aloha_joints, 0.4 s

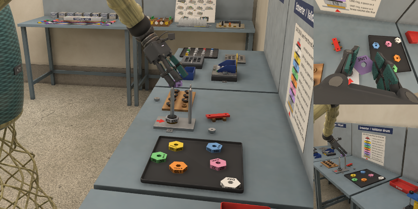R joints 130 11 47 110 -102 -66 120, 778 3 211, 61 -28 -74, -41 -91 0, 47. Torso joints 659. Base. Camera 799 -1257 591, -7 93 -36, 100 7 -1
[2.273, 0.191, 0.829, 1.912, -1.776, -1.151, 2.102, 0.42, 0.659, 0.000, 0.000, 0.000]

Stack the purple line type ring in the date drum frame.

[2.245, 0.063, 0.882, 1.799, -1.617, -1.296, 2.223, 0.33, 0.659, 0.000, 0.000, 0.000]
